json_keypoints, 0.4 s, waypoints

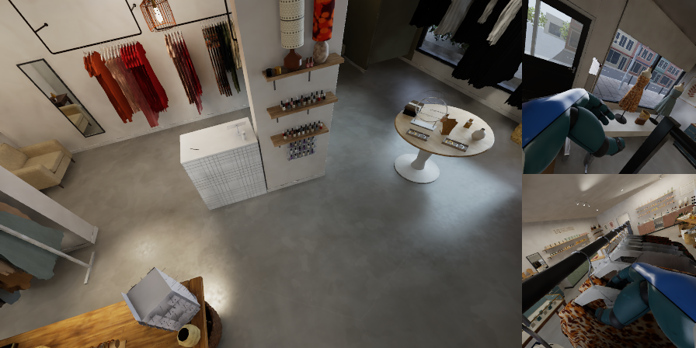R 768 -401 1461, 91 0 -42, 0 -100 0, 42, tips 16 28 124, 22 84 125, 4 85 125. L 647 402 1528, 91 2 -42, 2 -100 0, 37, tips 15 -21 124, 22 -73 126, 4 -73 125. Base. Camera -748 -2314 2783, -65 8 -75, 26 96 -13
{"right": {"points": [658.8, -400.8, 1511.8, 767.6, -370.1, 1461.0, 767.5, -432.3, 1461.3], "thumb": [15.7, 27.5, 123.7], "index": [21.6, 84.3, 125.4], "middle": [4.1, 85.2, 124.8]}, "left": {"points": [537.6, 400.1, 1578.3, 647.0, 373.3, 1527.8, 646.1, 430.6, 1528.0], "thumb": [15.5, -20.5, 124.4], "index": [21.6, -72.8, 125.6], "middle": [4.2, -72.8, 125.2]}, "base": [0.0, 0.0, 0.000]}

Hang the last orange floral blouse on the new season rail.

{"right": {"points": [659.0, -401.1, 1512.3, 767.6, -372.8, 1461.0, 767.6, -429.7, 1461.1], "thumb": [15.2, 21.0, 123.7], "index": [21.4, 72.7, 125.4], "middle": [4.1, 73.2, 125.4]}, "left": {"points": [537.4, 399.9, 1578.4, 646.8, 373.1, 1528.0, 645.9, 430.4, 1528.2]}, "base": [0.7, 0.0, 0.000]}
